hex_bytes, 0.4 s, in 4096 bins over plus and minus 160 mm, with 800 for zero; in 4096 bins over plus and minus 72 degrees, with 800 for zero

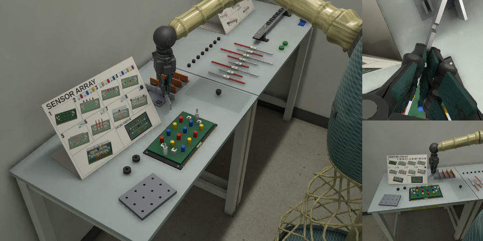R -55 926 1325, -1 100 0, 96 1 26, 5. Camera 1058, 1 64 77, 100 -1 0

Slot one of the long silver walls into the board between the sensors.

5278407F97F77FC9D4FF8
